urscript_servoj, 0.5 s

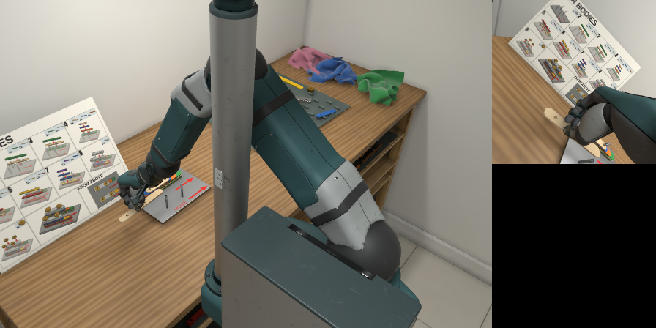R joints -92 45 105 -9 -1, 30 592 100, 1 3 -100, -4 100 3, 4, tips 15 37 123, 23 55 125, 6 58 126. Torso joints 720. Base. Camera -405 -142 924, 59 49 -64, 66 -75 3
servoj([-1.5987, 0.7873, 1.8403, -0.1605, -0.0172])
rq_move(243)
set_thumb([0.015, 0.037, 0.123])
set_index([0.023, 0.055, 0.125])
set_middle([0.006, 0.058, 0.126])
set_torso([0.720])
set_base([0.000, 0.000, 0.0000])

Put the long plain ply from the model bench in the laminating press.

servoj([-1.6003, 0.7872, 1.8403, -0.1603, -0.0168])
rq_move(255)
set_thumb([0.017, 0.047, 0.120])
set_index([0.023, 0.052, 0.124])
set_middle([0.006, 0.053, 0.123])
set_base([0.094, 0.000, -0.0054])
